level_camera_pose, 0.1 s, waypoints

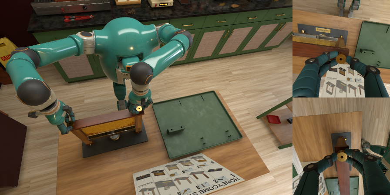R -285 573 216, 0 100 1, -24 -1 97, 17, tips 0 -17 145, 12 16 146, -12 17 146. L 1 573 295, -1 100 -1, 94 1 34, 17, tips 0 19 144, 12 -16 146, -12 -15 146. Base. Camera 1742, 5 85 53, 100 -6 0
R429643304500600501476499597017t500500500i500500500m500500500 L500643324499600499594501534017t500500500i500500500m500500500 B500500500

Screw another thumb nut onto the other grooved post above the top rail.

R429643304500600501505499600002t500529485i500476489m500475489 L501643324500600500600500505002t500472486i500525488m500524487
